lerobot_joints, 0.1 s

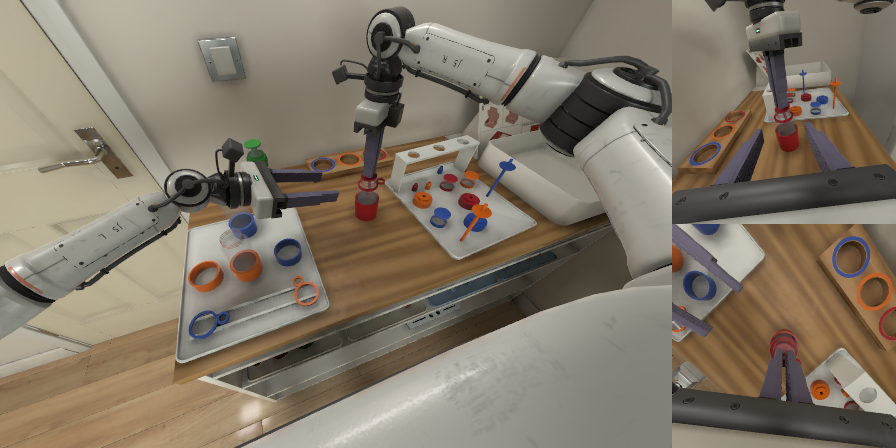R joints 95 40 -84 76 -88 99 -4, 550 -264 1015, 1 2 -100, 65 -76 -1, 7. L joints 68 24 -76 85 -63 31 -50, 530 -139 1017, 14 -94 -31, -99 -14 0, 70. Torso joints 375. Base. Head -20 49. Camera 143 -26 1342, 62 -23 -75, -34 -94 0
{"right_j1.pos": 94.8, "right_j2.pos": 40.3, "right_j3.pos": -84.0, "right_j4.pos": 76.2, "right_j5.pos": -88.0, "right_j6.pos": 98.8, "right_j7.pos": -4.3, "right_grip.pos": 5, "left_j1.pos": 67.8, "left_j2.pos": 23.9, "left_j3.pos": -76.3, "left_j4.pos": 85.2, "left_j5.pos": -63.5, "left_j6.pos": 30.9, "left_j7.pos": -50.3, "left_grip.pos": 55, "t1.pos": 375.1, "forward.pos": 0.0, "left.pos": 0.0, "turn_left.pos": 0.0, "pan.pos": -20.1, "tilt.pos": 48.7}

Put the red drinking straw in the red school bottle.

{"right_j1.pos": 93.1, "right_j2.pos": 45.9, "right_j3.pos": -82.2, "right_j4.pos": 82.9, "right_j5.pos": -88.2, "right_j6.pos": 93.6, "right_j7.pos": -3.3, "right_grip.pos": 3, "left_j1.pos": 67.8, "left_j2.pos": 23.9, "left_j3.pos": -76.3, "left_j4.pos": 85.1, "left_j5.pos": -63.5, "left_j6.pos": 30.9, "left_j7.pos": -50.4, "left_grip.pos": 55, "t1.pos": 375.0, "forward.pos": 0.0, "left.pos": 0.1, "turn_left.pos": 0.0, "pan.pos": -20.1, "tilt.pos": 48.7}
